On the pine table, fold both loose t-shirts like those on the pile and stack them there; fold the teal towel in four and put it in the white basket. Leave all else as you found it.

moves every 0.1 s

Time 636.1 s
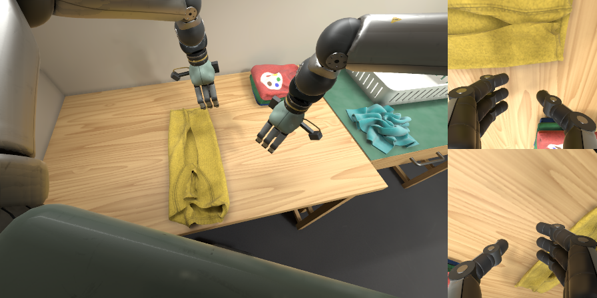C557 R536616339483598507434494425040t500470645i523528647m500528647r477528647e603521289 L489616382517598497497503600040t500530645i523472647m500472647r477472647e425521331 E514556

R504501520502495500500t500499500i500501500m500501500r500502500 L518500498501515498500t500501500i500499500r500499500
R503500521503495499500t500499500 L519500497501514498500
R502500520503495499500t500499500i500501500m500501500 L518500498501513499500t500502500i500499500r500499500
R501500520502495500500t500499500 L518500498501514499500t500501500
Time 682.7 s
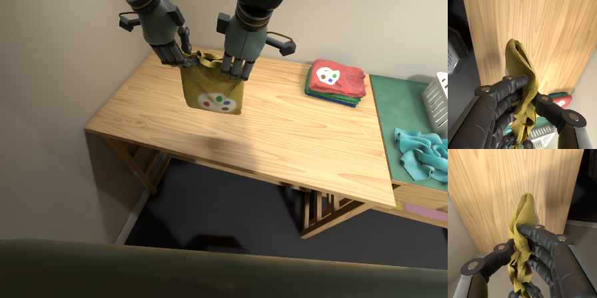C557 R506569357487591538474534410004t500486644i523503645m500507648r477503645e582497297 L476569366531592526525466591004t500516644i523499646m500495647r477500645e394509303 E504556

hold
hold
B502501497
B507502491
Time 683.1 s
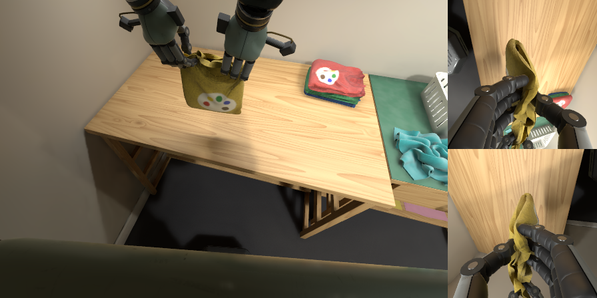C556 R506569357487591539474535410004t500486644i523503645m500507648r477503645e582497298 L476568366531591526525466590004t500516644i523499646m500495647r477500645e394509303 E504556

B515504483
B522505474
B528506466
B534508459
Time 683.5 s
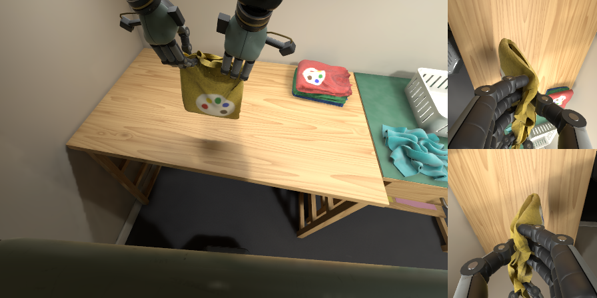C556 R507569357487591539474534410004t500486644i523503645m500507648r477503645e582497298 L476569366531591526525466591004t500516644i523499646m500495647r477500645e395509304 E504556

L502499499 B538509453
B543510447
B547510442
B551511438
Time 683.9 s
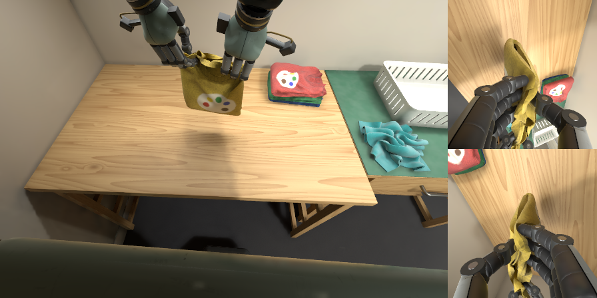C556 R507569357487591539475535410004t500486644i523503645m500507648r477503645e581497297 L476569366531591526525466591004t500516644i523499646m500495647r477500645e393509298 E504556

B554511434
B555511433
B556512431
B556512431
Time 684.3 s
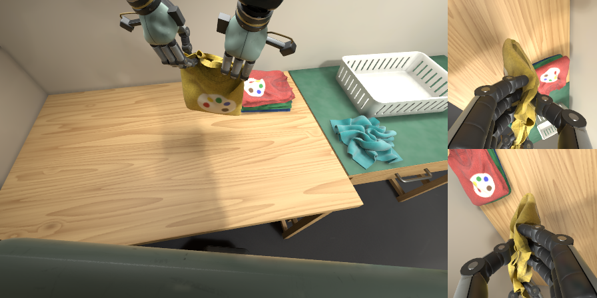C557 R507569357487591538474534410004t500486644i523503645m500507648r477503645e581497297 L476569366531592525525466591004t500516644i523499646m500495647r477500645e393509297 E504556

B556511433
B554511435
B550511439
L501498497501500500500 B547510442
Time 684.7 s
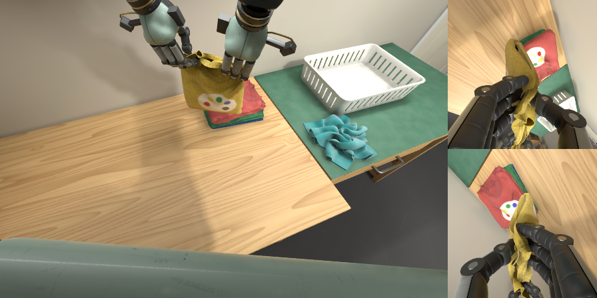C557 R507569357487591538474534410004t500486644i523503645m500507648r477503645e582497297 L476569365531592525525466591004t500516644i523499646m500495647r477500645e395509303 E504556

B542509448
Ri500499500 B538509453
B532508460
Lr500501500 B526506468
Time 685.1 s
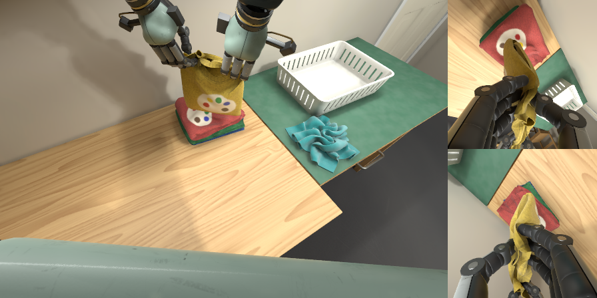C557 R506569356487591538475534410004t500486644i523503646m500507648r477503645e582497296 L476569365531591526525466590004t500516644i523499646m500495647r477500645e393509299 E504556

B520505476
Ri500499499 B513503484
L501498497 B506502492
hold
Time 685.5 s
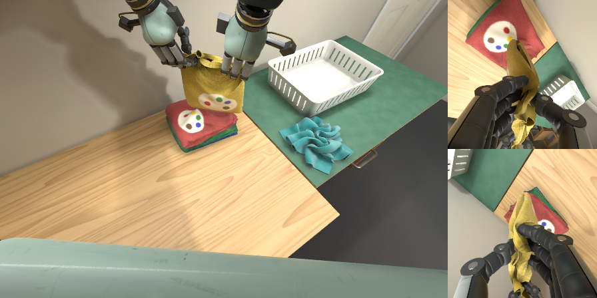C557 R506569356487591538475534410004t500486644i523503645m500507648r477503645e582497297 L476569365531591526525466590004t500516644i523499646m500495647r477500645e394509302 E504556

hold
hold
hold
hold
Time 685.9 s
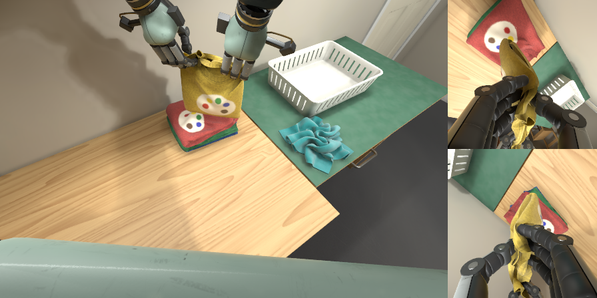C557 R506569357487591538474534410004t500486644i523503645m500507648r477503645e582497298 L476569366531591526525466590004t500516644i523499646m500495647r477500645e394509303 E504556

hold
hold
E511490
E530472
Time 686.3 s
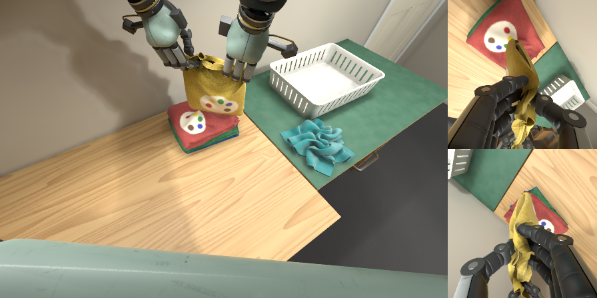C556 R508569356487591539474534410004t500486644i523503645m500507648r477503645e583497297 L477569366531591526526466590004t500516644i523499646m500495647r477500645e395509304 E504556

E547457
E548456
hold
hold
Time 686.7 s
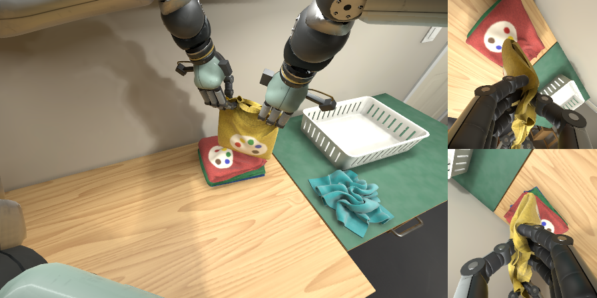C546 R530572350495591540458534416004t500486644i523503645m500507648r477503645e593500278 L502572365536591520542466584004t500516644i523499646m500495647r477500645e410512319 E515546

hold
hold
hold
hold
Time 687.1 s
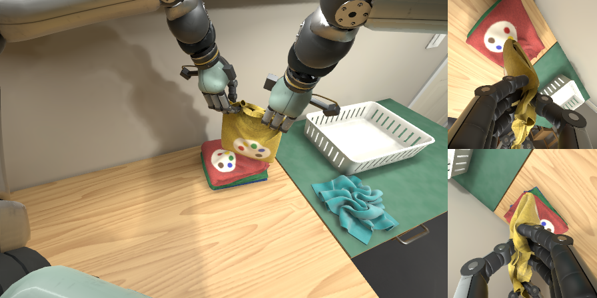C546 R532573349495591540456534417004t500486644i523503645m500507648r477503645e594501276 L504572364536591519544466583004t500516644i523499646m500495647r477500645e411513320 E516545

hold
hold
hold
hold
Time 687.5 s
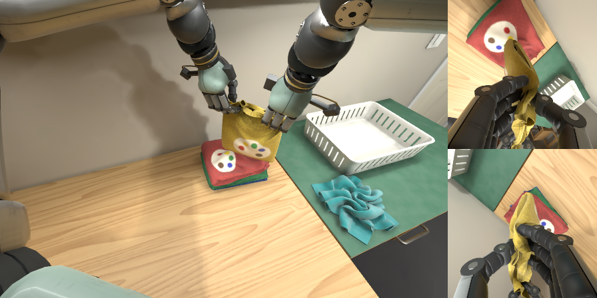C546 R532573349495591540456534417004t500486644i523503645m500507648r477503645e594501276 L504572364536591519544466583004t500516644i523499646m500495647r477500645e411513320 E516545

hold
hold
hold
hold
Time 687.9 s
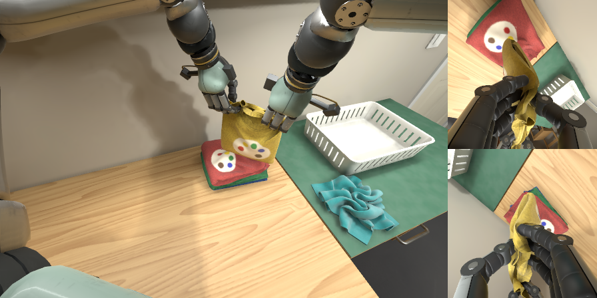C546 R532573349495591540456534417004t500486644i523503645m500507648r477503645e594501276 L504572364536591519544466583004t500516644i523499646m500495647r477500645e411513320 E516545

hold
R495498498500502501500 L497498500501502501500
R490498498500505502500 L493498502502504502500
R487498498500506503500 L491498503502505503500
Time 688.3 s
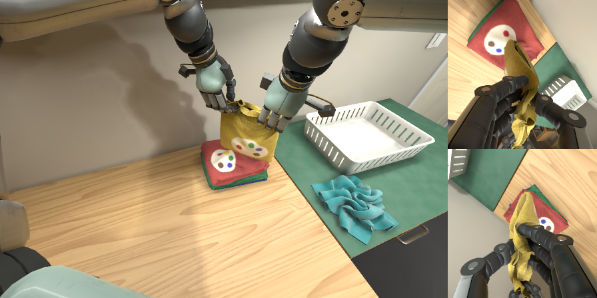C546 R529572349496591540452533419004t500486644i523503645m500507648r477503645e592500277 L502572365535592519548465581004t500516644i523499646m500495647r477500645e411513320 E516545

R487498498501506503500e489495502 L491498503502505503500e501493496
R487498497501506502500e488492500 L492498503502505503500e501491495
R488497496500506502500e488493501 L492497503503505503500e500492496
R487498497500506503500e489496503 L491497503503506503500e500495497
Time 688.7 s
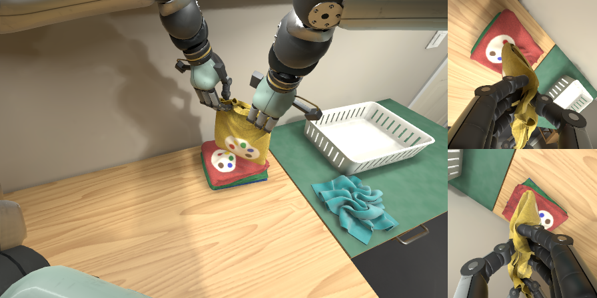C546 R524572349496591541443532424004t500486644i523503645m500507648r477503645e587498277 L498572367532593520556465575004t500516644i523499646m500495647r477501645e410510318 E516545

R486498498500507504500 L490498504503506503500
R485498498500507503500 L490499504502506504500
R485499498501507503500 L490499504502506504500
R484499498501507504500 L491498504503506504500
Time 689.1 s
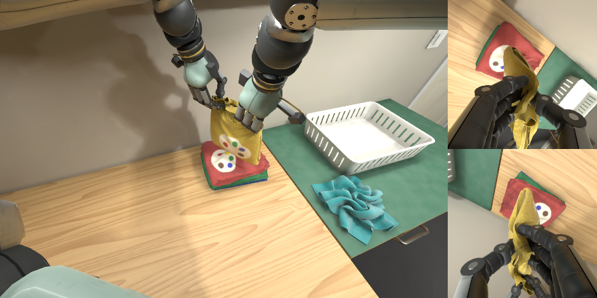C546 R518572348496591542435529430004t500486644i523503645m500507648r477503645e582497279 L494572369530593520563465569004t500516644i523499646m500495647r477501645e409509317 E516545

R484499497500507504500 L490498504503507504500
R483499498500508503500 L490499503503507504500
R483500498501508503500 L490500503503507504500
R482500498501508504500e482496501 L489500504503507504500
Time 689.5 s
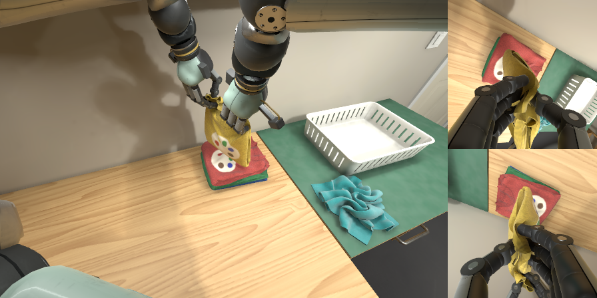C546 R509572348496590543425525439004t500486644i523502645m500507648r477503645e576498281 L489572372526594521573466559004t500516644i523500646m500495647r477501645e409508316 E516545

R483500498500508504500e481492498 L489500504503507504500
R483500498500508503500e481496501 L490500503503507504500
R483500498501508503500e483501504 L491500503503507504500
R483501499501507504500e485503505 L491501503503506504500
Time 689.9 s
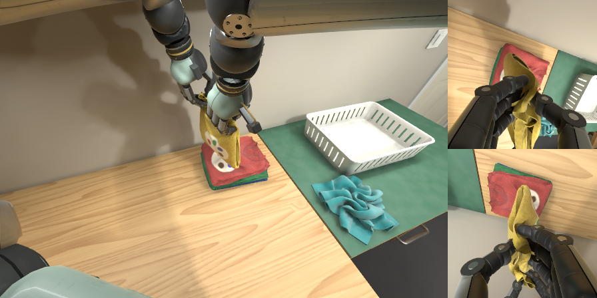C546 R501572348497590544417522449004t500486644i523502645m500507648r477503645e568495282 L484572374523595523581468550004t500516644i523500646m500495647r477501645e408507315 E516545

R484501499500507504500 L491501503503506504500
R485501498500507503500 L492501503503506503500
R485501498501507503500 L492501502503506503500
R485501499501506503500 L492501502503506503500
